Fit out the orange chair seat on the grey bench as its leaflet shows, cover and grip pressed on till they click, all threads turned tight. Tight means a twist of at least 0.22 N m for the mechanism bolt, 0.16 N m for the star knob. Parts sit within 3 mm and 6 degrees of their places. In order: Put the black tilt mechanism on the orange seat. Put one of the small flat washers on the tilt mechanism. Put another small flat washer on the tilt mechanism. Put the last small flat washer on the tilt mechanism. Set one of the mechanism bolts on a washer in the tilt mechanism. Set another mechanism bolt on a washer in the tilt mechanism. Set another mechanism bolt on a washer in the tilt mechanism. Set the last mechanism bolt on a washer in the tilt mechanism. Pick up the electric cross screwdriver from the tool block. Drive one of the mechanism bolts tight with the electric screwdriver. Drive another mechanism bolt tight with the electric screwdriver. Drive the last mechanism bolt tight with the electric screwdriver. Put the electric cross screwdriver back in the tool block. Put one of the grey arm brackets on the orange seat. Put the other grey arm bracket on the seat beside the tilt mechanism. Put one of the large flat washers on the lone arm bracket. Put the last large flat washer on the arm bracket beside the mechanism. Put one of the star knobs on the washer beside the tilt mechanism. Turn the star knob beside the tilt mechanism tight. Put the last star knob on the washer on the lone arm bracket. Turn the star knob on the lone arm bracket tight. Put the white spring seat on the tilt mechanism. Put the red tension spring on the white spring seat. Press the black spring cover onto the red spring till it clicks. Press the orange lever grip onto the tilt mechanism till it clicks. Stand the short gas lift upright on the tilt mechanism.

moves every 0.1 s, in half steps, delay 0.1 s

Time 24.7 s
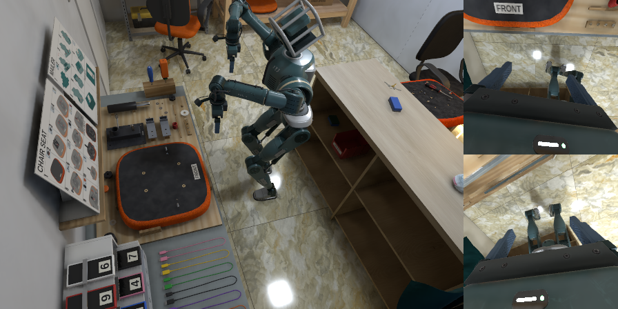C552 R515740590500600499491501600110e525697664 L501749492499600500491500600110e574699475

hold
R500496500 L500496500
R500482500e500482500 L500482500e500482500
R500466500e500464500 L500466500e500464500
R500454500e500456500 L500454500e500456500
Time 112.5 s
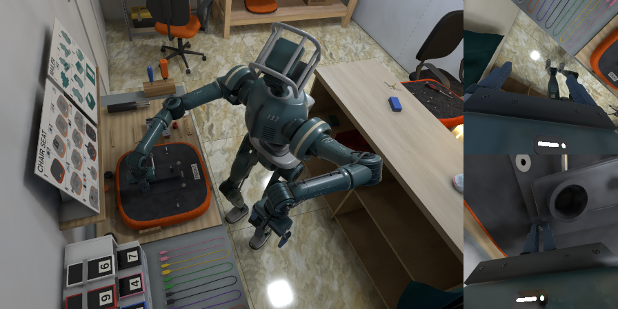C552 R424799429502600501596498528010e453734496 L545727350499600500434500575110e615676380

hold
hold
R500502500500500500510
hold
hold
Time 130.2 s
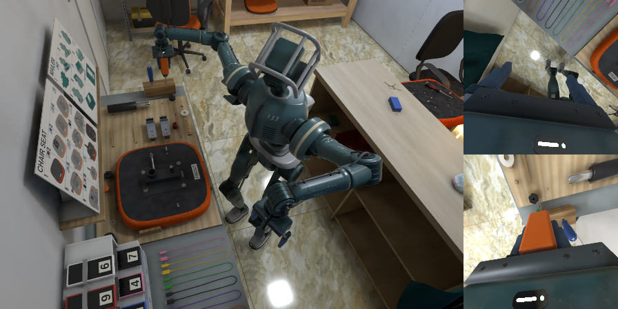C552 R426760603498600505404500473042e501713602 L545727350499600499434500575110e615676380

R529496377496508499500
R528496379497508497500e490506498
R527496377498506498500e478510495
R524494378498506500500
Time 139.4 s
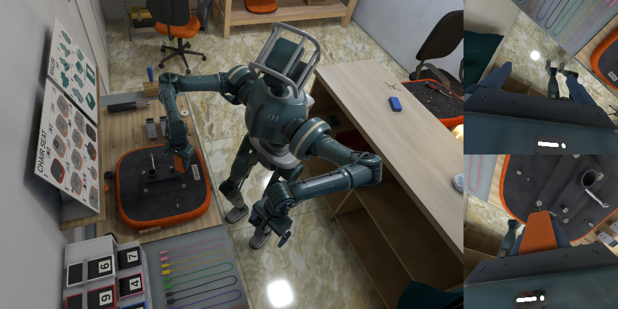C552 R466758437502600503413500549042e448710507 L545727350499600500434500575110e615676379

R500510498
R501520496
R500522498
R500516500
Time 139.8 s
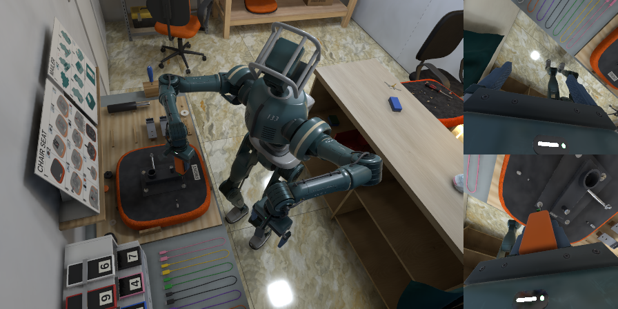C552 R466761436502600503413500549042e448712507 L545727350499600500434500575110e615676379

R500514500
R498518500500500500500
R498520500
hold
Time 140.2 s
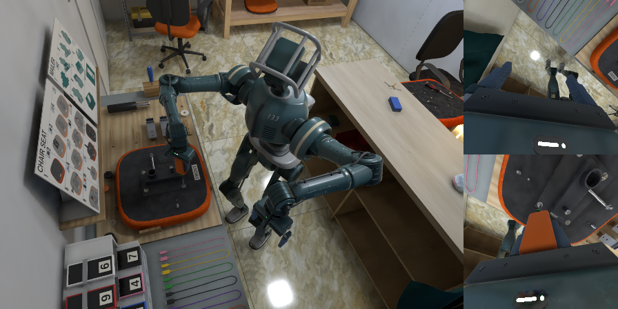C552 R466762436502600503413500548042e448712507 L546726351499600499434500575110e615676379

hold
hold
R498520500
hold
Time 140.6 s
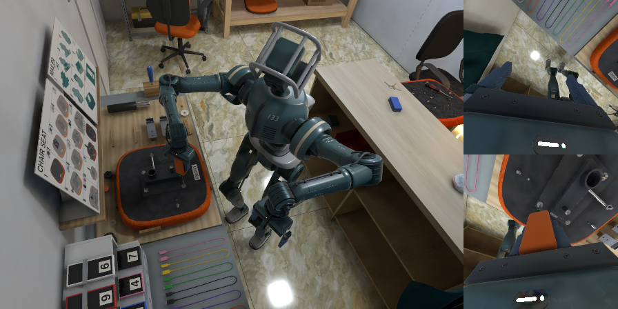C552 R466762436502600503413500548042e448712507 L546727351499600500434500575110e615676379

R500520500
hold
R498520500
R498520500
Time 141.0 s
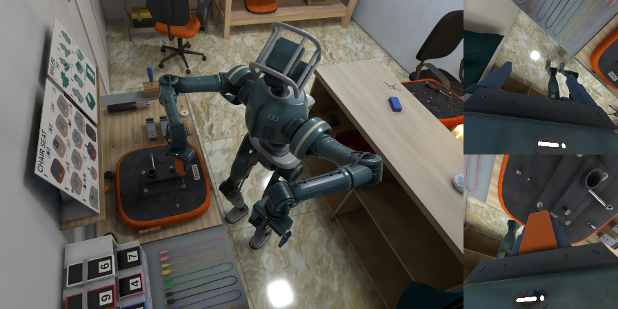C552 R466762436502600503413500548042e448713507 L546727351499600499434500575110e615676379

hold
hold
R498520500
hold
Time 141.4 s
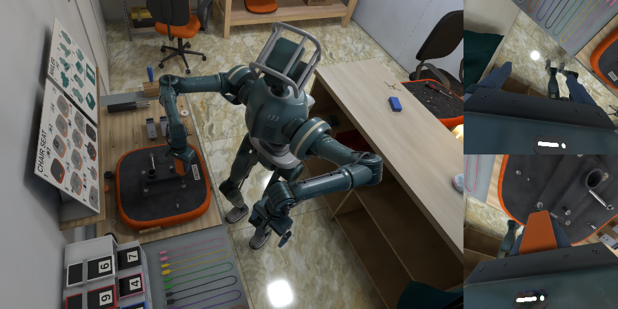C552 R466762436502600504413500548042e448713507 L546727351499600499434500575110e615676379

hold
R500520500
hold
hold
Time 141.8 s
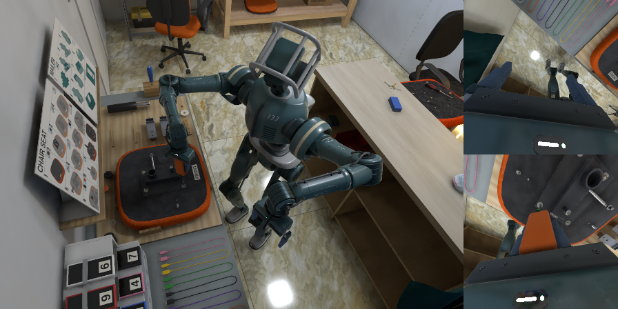C552 R466763436502600504413500548042e448713507 L546726351499600499434500575110e615676379

R498520500
hold
hold
hold
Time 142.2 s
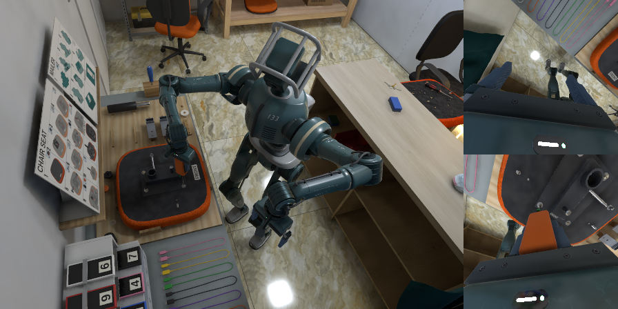C552 R466763436502600504413500548042e448713507 L546726351499600499434500575110e615676379

hold
hold
R498518500
hold
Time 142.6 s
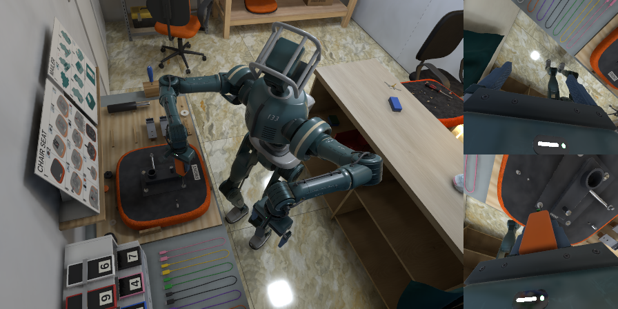C552 R466763436502600504412500548042e448713507 L546727351499600499434500575110e615676379

R500518500
hold
hold
hold
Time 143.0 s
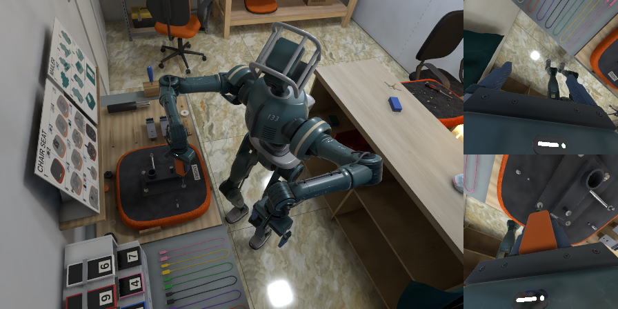C552 R466763436502600504412500548042e448713507 L546726351499600499434500575110e615676379

hold
hold
hold
R498516500
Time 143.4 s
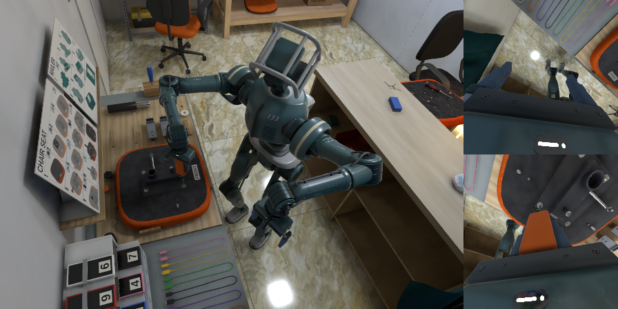C552 R466763436502600504412500547042e448713507 L546727351499600499434500575110e615676379

R498514500
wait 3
R498506500
R498496500
R500488500
R500476500
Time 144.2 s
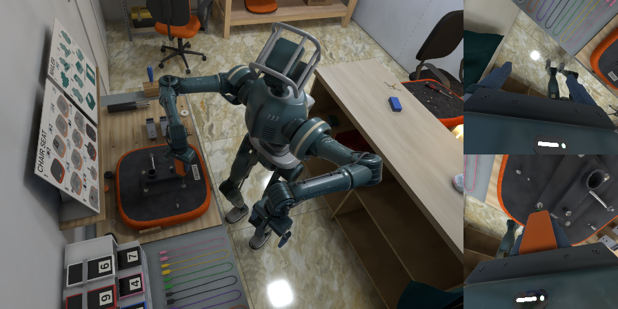C552 R466763436502600504412500547042e448713507 L545727350499600500434500575110e615676379

R500464500e502478502
R498452500e502474498
R488450499e502478500
R472460498e502482502
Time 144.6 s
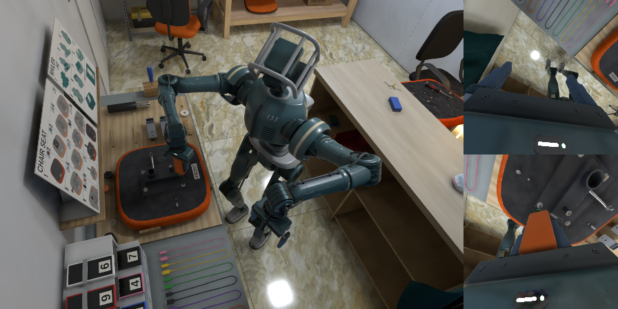C552 R465761436503600504412501548042e448711507 L545727350500600500434500575110e615676379

R438474493e501486506
R402488489
R368496484
R383512483
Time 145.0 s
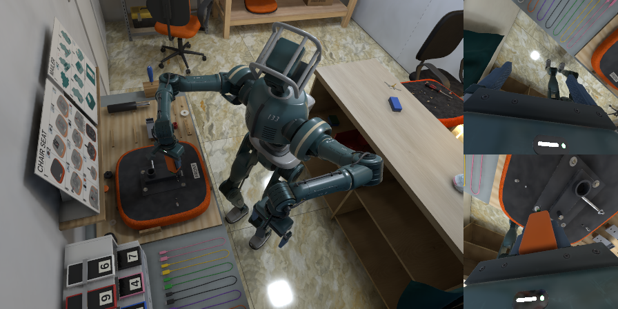C552 R454756435505600503413503549042e448710508 L546726350499600500434500575110e615676379

R394510477
R405506477
R428504484
R453504490
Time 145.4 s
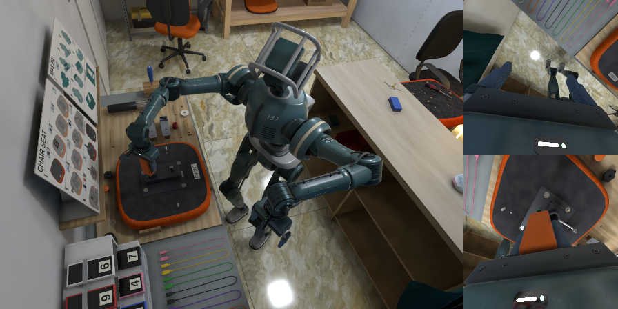C552 R430757430503600503413501549042e451711500 L545727350499600500434500575110e615676379

R477504495
R492502498
hold
hold
